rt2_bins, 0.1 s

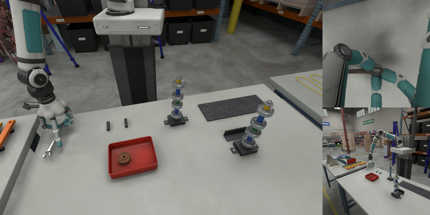R 530 -201 22, 0 0 -100, -66 75 0, 15, tips 0 -16 132, 110 -36 132, 9 13 132, -8 12 132, -110 -36 132. Base. Camera 999 274 575, -74 -6 -67, -7 100 -1

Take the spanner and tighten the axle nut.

0 130 138 133 128 128 111 255 128 128 128 128 128 128 128 128 128 128 128 128 128 128 128 128 128 128
